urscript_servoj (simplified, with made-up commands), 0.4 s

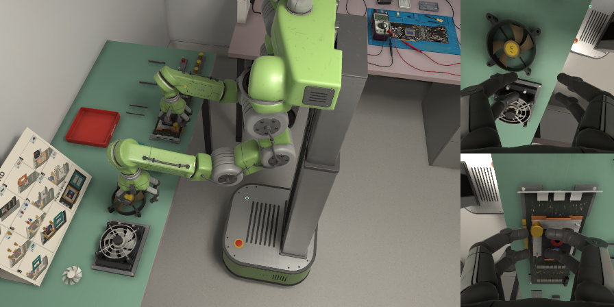R joints -18 0 19 95 109 156 128, 446 -99 40, 0 -7 -100, 100 2 -1, 23, tips 19 -20 131, 18 20 130, -18 19 131, -18 -19 131. L joints 15 -16 62 71 111 159 109, 458 298 115, 0 0 -100, -97 -24 0, 61, tips 18 38 141, 18 -38 140, -18 -39 140, -18 39 140. Torso joints 728. Base. Camera 43 892 1295, 11 -57 -82, -98 -18 0
right: servoj([-0.3064, 0.0081, 0.3261, 1.6618, 1.9047, 2.7167, 2.2338])
right: rq_move(208)
right: set_thumb([0.019, -0.020, 0.131])
right: set_index([0.018, 0.020, 0.130])
right: set_middle([-0.018, 0.019, 0.131])
right: set_ring([-0.018, -0.019, 0.131])
left: servoj([0.2623, -0.2763, 1.0807, 1.2340, 1.9288, 2.7746, 1.9079])
left: rq_move(132)
left: set_thumb([0.018, 0.038, 0.141])
left: set_index([0.018, -0.038, 0.140])
left: set_middle([-0.018, -0.039, 0.140])
left: set_ring([-0.018, 0.039, 0.140])
set_torso([0.728])
set_base([0.000, 0.000, 0.0000])

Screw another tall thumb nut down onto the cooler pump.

right: servoj([-0.2898, -0.0781, 0.5317, 1.5914, 1.7532, 2.8778, 2.0210])
right: rq_move(205)
right: set_index([0.018, 0.020, 0.131])
right: set_ring([-0.018, -0.020, 0.131])
left: servoj([0.2622, -0.2777, 1.0817, 1.2348, 1.9283, 2.7750, 1.9076])
left: rq_move(131)
left: set_thumb([0.018, 0.039, 0.140])
set_base([0.000, 0.000, 0.0001])
